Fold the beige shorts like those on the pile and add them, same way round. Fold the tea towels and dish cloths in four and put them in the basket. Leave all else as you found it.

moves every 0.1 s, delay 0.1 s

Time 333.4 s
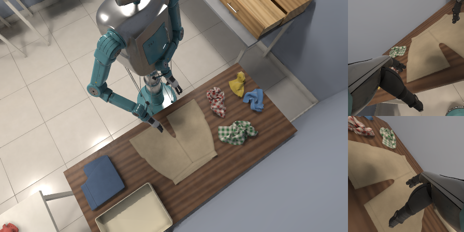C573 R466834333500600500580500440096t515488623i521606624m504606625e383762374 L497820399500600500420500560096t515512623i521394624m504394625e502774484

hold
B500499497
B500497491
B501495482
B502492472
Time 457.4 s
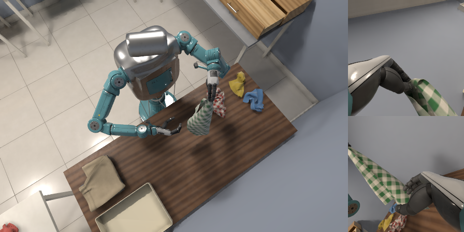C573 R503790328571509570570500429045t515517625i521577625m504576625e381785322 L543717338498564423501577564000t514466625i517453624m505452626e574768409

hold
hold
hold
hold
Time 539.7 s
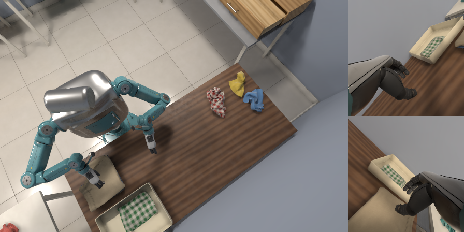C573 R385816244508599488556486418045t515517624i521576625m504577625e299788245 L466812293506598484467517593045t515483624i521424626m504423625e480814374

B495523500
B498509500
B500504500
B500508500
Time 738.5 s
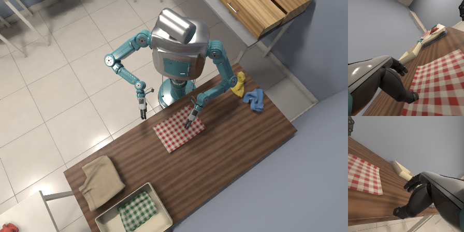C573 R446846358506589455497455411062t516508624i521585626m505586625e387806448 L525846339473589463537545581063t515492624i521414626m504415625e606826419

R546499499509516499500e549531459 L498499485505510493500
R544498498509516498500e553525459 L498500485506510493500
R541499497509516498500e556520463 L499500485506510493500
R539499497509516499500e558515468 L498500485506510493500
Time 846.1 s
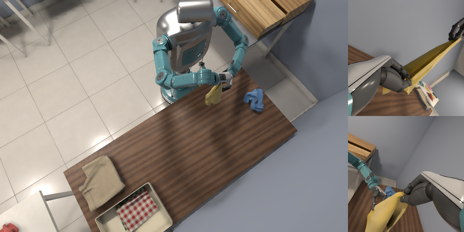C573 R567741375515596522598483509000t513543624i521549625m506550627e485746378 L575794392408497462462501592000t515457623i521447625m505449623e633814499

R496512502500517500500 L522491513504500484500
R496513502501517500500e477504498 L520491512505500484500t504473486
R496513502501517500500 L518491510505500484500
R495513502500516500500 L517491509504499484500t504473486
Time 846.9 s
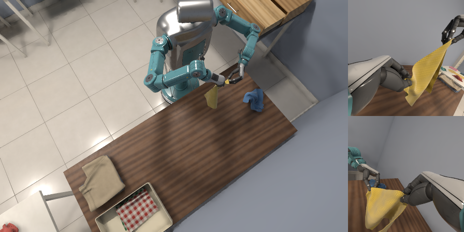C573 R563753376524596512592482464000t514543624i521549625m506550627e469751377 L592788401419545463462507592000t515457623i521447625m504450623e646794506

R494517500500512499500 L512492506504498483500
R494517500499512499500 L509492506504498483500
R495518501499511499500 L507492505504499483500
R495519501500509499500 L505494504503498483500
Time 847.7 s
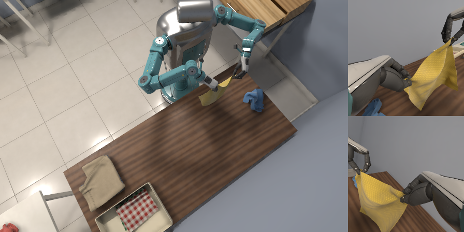C573 R559768376530595504577478440000t514543624i521549625m506549627e459757377 L600784406453581465462517591000t515457623i521447625m505450623e649780501

R496519501500504498500 L501496503503497483500
R496520502500504498500 L500497502503497483500
R497520502500504499500 L500497501503497484500i498520490
R498516501500504499500 L499497500502497486500
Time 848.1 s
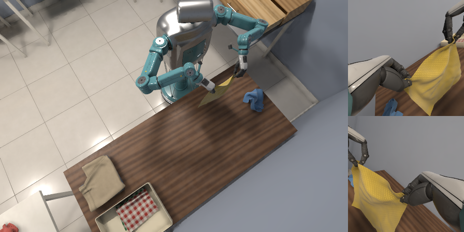C573 R558776377533594502573476436000t514543624i521549625m506549627e455760378 L601783407476591467463522590000t515457623i521447625m505450623e649773495

R499511501 L499498500501498490500
R499506501500501499500 L499500500501499495500
L500500500
hold
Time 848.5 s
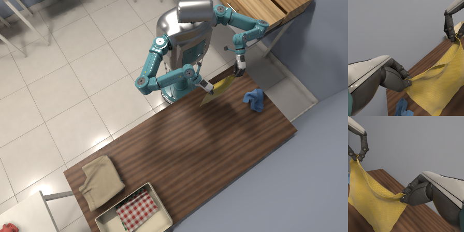C573 R557781377535594501570475433000t514543624i521549625m506549627e454763378 L601782407491595469464526590000t515457623i521447625m505450623e648770491

hold
hold
hold
R500500499
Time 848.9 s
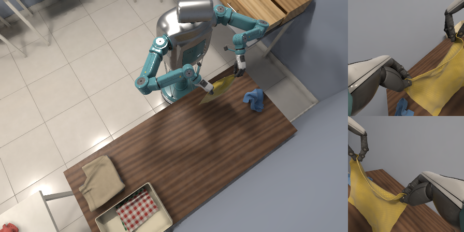C573 R557781377535594501570474433000t514543624i521549625m506549627e454763378 L601782407491595469464526590000t515457623i521447625m505450623e648770491

hold
hold
hold
hold
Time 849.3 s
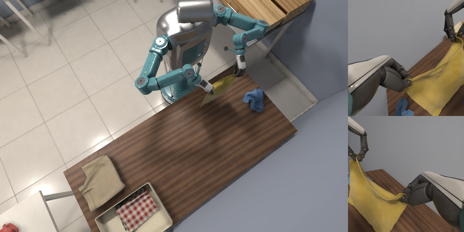C573 R557781377535594501570474433000t514543624i521549625m506549627e454763378 L601782407491595469464526590000t515457623i521447625m505450623e648770491

hold
hold
hold
hold
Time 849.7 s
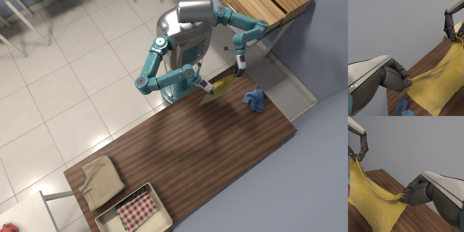C573 R557781377535594501570474433000t514543624i521549625m506549627e453763378 L601782407491595469464525590000t515457623i521447625m505450623e648770491

R495505505 L496504506
R489511511500501501500 L492508513
R485517515501501502500 L489513518501500501500
R485521516 L489517518502500501500
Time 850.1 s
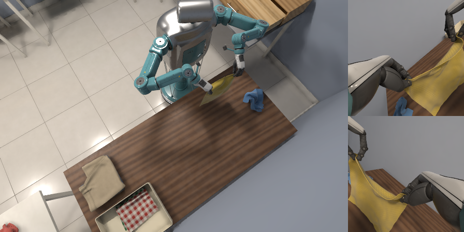C573 R555784379534594500570475433000t514543624i521549625m506549627e452764379 L600784410491595469464525590000t515457623i521447625m505450623e648771491

R486523514501500501500 L490520516502500501500
R488525511502500502500 L492522513502500501500
R492526507 L496523509502500501500
R495527502 L499524506e501509508
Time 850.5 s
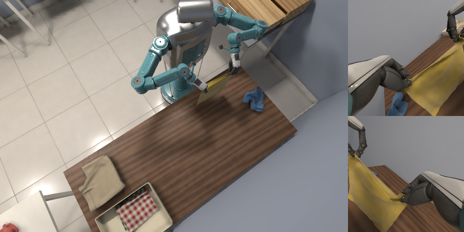C573 R550792384533594502570477433000t514543624i521549625m506549627e446767381 L596790416489595471463523590000t515457623i521447625m505450623e648775494

R497528498501501501500 L501527502502500500500
R499530496e497509502 L503529499
R502529494 L505529496
R504526492 L507527494
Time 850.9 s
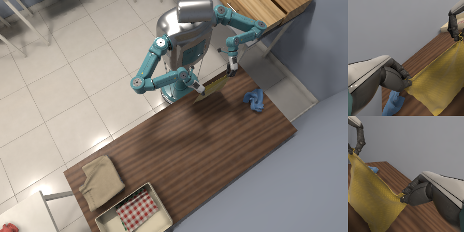C573 R548805385531595503570479432000t514543624i521549625m506549627e444772382 L596803418489596473463521591000t515457623i521447625m505450623e649780497

R507523487 L510524489
R510522483 L512521484
R513520479 L515520480
R514519477499500500500 L516519478
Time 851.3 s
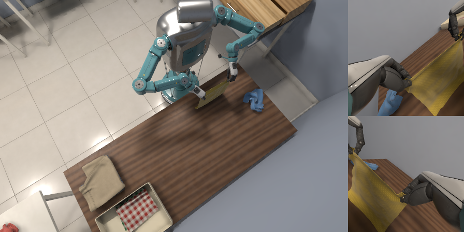C573 R551815380531595503570479432000t514543624i521549625m506550627e446776382 L599813413488596474463520591000t515457623i521447625m505450623e648786499

R514518476 L516517478499500500500
R513517477 L516517479
R514515478499500499500 L516516479498500499500e498504496
R514515477e513506497 L516515478
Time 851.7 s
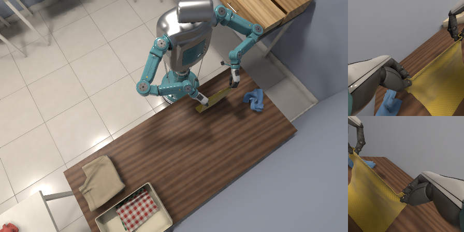C573 R557823371531595503570479432000t514543624i521549625m506550627e451780381 L605821404488596473463521591000t515457623i521447625m505450623e646789498

R514515476498501499500e514503496 L516514478498500499500
R514514476498501498500e514505497 L516514478
R514514477 L517514478498500499500
R514513476498500499500 L517513477
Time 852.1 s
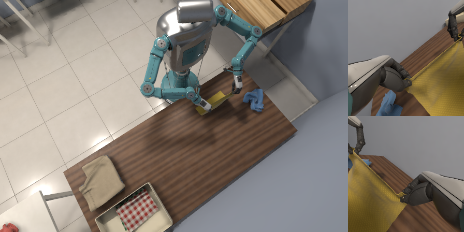C573 R563829362533594502570477432000t514543624i521549625m506550627e457783379 L611827395489595471464523590000t515457623i521447625m505450623e645791495

R515513476498500498500 L517514478498499499500
R514513477498501498500 L516513479497499498500
R511510481498501498500 L513510482
R508507486 L510507487498500499500
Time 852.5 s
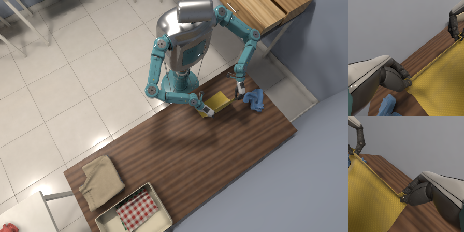C573 R569835353535594500570474433000t514542624i521549625m506549627e463786379 L617833386490594469464526590000t515457623i521447625m505450623e642793491

R504503491 L506503493
hold
hold
hold
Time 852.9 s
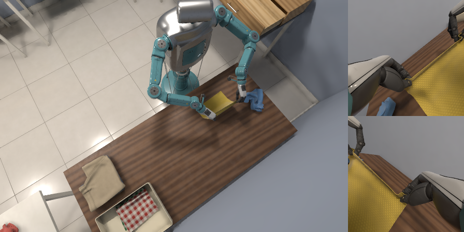C573 R572837349536593499569473433000t514542624i521549625m506549627e466787378 L620835382491594467464528589000t515457623i521447625m505450623e641794489

hold
R499500499
R497503502498501500500 L499503503499499498500
R495506505496501499500 L495508507498499497500
R492509508494501498500 L492513512497498495500
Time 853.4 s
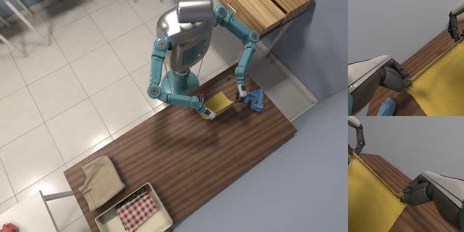C573 R571838350536593498569472433000t514542624i521549625m506549627e466788379 L619836383492594467464528589000t515457623i521447625m505450623e641795489

R490511511493501498500 L490516514496498494500
R489513513492502498500 L489517516495498494500
R489514514493502497500 L488517517494499495500e496517515
R488514514494501495500 L488516518494499496500
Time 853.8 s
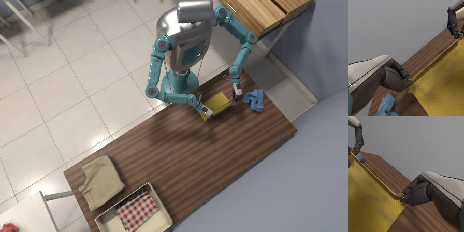C573 R568842354538592490568465435000t514542624i521549625m506549627e461795382 L616841387499593462464535587000t515457623i521447625m505450623e639802494

R488514515494500495500 L489515518494500496500
R488515516494500495500e485517515 L489515518493500497500
R488515517495500495500e485517516 L489515519493500497500
R487515517495500494500e485518518 L489516518493500497500
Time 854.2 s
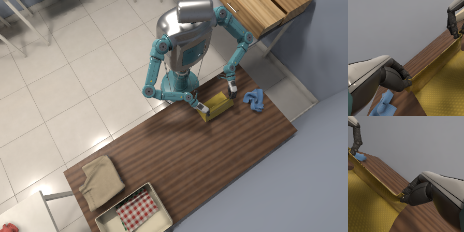C573 R563849361544588481564454439000t514542625i521549625m506549627e454803388 L610849395505588453466546582000t515457623i521447625m505450623e637810501

R487516516495500494500 L489516518494500497500
R488517515495501495500 L489517518494500498500
R489517515495501495500 L490517518494500498500
R489517516495500495500 L490518517494500497500
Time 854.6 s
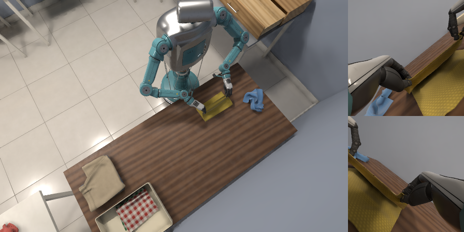C573 R558855368551582475560445442000t514542625i521549625m506549626e448810396 L605855402507583445468555577000t515457623i521447625m505450623e633817510

R489517515496500496500 L490517516495500498500
R490514512 L491514513497500499500e493508510
R493510509498500499500 L494510510498500499500e496504506
hold
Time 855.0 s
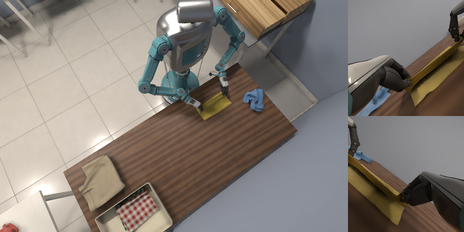C573 R554862374555578471557439445000t514542625i521549625m506549626e444817404 L601861409510579439470561573000t515457623i521447625m505450624e628822516

R499502501 L500502502
hold
hold
L499501502
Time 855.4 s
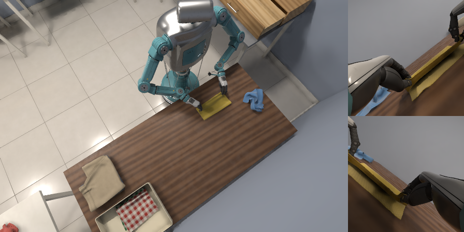C573 R553863375555578470557438446000t514542625i521549625m506549626e444817405 L600863410510578438470562573000t515457623i521447625m505450624e628822517

L498501504
L497501505
L498501504
L499501502
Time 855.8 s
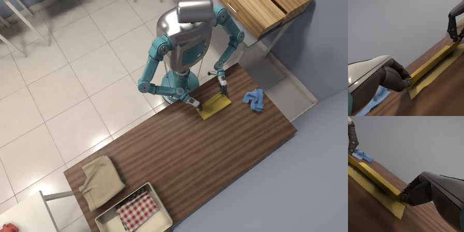C573 R553863375555578470557438446000t514542625i521549625m506549626e444817405 L599863411510578438470562573000t515457623i521447625m505450624e627823518

L500500501
hold
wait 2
Rt504521490i498489495m499495495 Lt503483492i499512494m500501498
Rt502498498i500506500m498511500 Lt501503499i500495499m500489501
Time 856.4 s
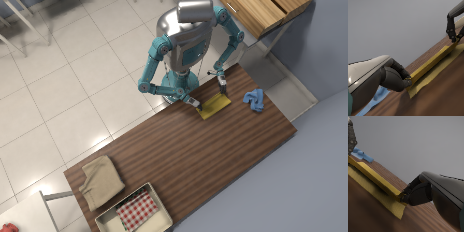C573 R553863375555578470557438446000t514542625i521549625m506549626e444817405 L599863412510578438470562573000t515457623i521447625m505450624e627823518

Rt501482500i500519500m499516499 Lt500518501i500484500m500485501
Rt502480500i501520501m500520500 Lt500522502i500483500m500482502
R500500500500500499500t501481500i500519499m500514499 L500500500t500519502i500486501m500487501
Rt500492500i500508500m500507500 Lt500508501i500494501m500493501
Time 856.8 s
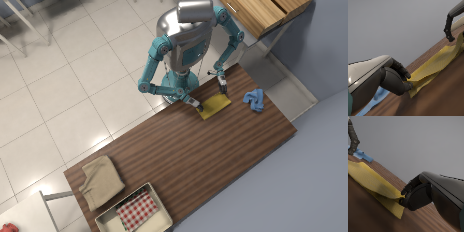C573 R553863375555578470557438446011t515535624i521559625m504561626e444817405 L599863412510578438470562573012t515465623i521438625m505439624e627823518

R500500500t500498501i500502500 Li500499500
Ri500499500 Lt500499500i500501500
Rt500501500 Lm500501500
Ri500499500 L499500500500499500500
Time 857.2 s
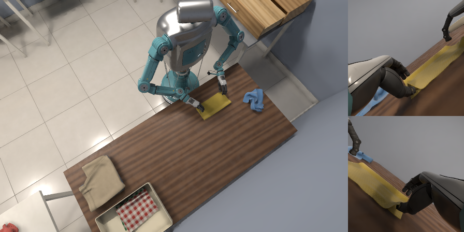C573 R553863375556577470556438446035t515522625i521572626m504571625e443818406 L599863412510578438470562573034t515478625i521429625m504429625e627823518

R500500501 L499500501
hold
hold
hold
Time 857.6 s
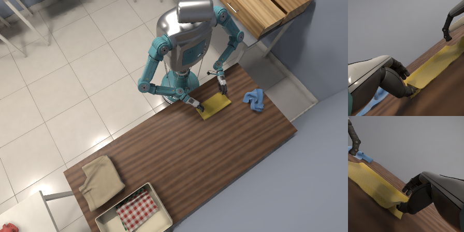C573 R553863375556577470556438446033t515523624i521570626m504571625e443818406 L599863412511578438470562573032t515477624i521430625m504430625e627823518

hold
R493497508501500501500 L495497510501500501500
R487494516502500502500 L491493519502501501500
R483491519503500503500e484486498 L490490521503502501500
R483488517503500503500e485483496 L492487516505504500500
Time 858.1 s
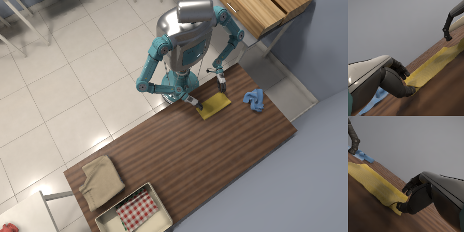C573 R549861380555579472558440444033t515523624i521570626m504571625e441816406 L596861418509579440470560574032t515477624i521430625m504430625e627822521

R485484510503501505500 L496483507508508500500
R487481505503502507500 L499479499511512500500
R487478500503502508500 L501477495512514499500
R487477498503501508500 L501476494512515499500e527466482
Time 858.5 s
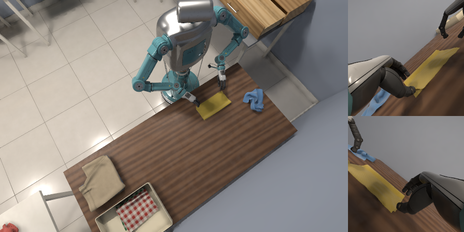C573 R543854384547584474561447441033t515523624i521570626m504571625e435808403 L594854420502586449480550584032t515477624i521430625m504430625e634816522

R487476496503501508500 L500477493512515499500
R488476495503502507500 L500481492512515499500
R488478494503502506500 L499487491510516499500
R489480493501501505500 L499492491508516498500
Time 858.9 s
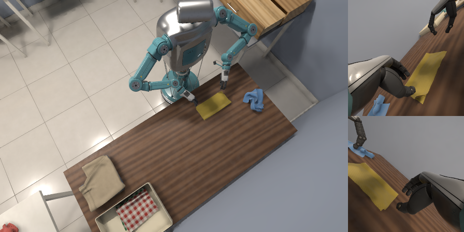C573 R537845382537590477565457437033t515523624i521570626m504571625e432799399 L594846418495593465501535594032t515477624i521430625m504430625e644802514

R489480492500501504500 L498494490507517497500
R489481491500501503500 L497494488506517497500
R488481491500501503500 L497495485506517497500
R489481490500500503500 L497496484507518496500
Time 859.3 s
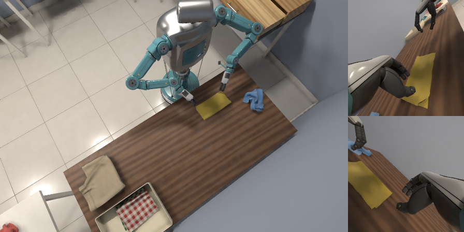C573 R532837378532592477566461436033t515523624i521570626m504571625e429791397 L593843413492597475525526593032t515477624i521430625m504430625e647791505

R489482490501501503500 L496496482506518496500e499462463
R489483489500501503500 L495497481506517497500e494461461
R489483488500501503500 L495498480507517497500e489464460
R489484488 L495497479506517497500e486473463
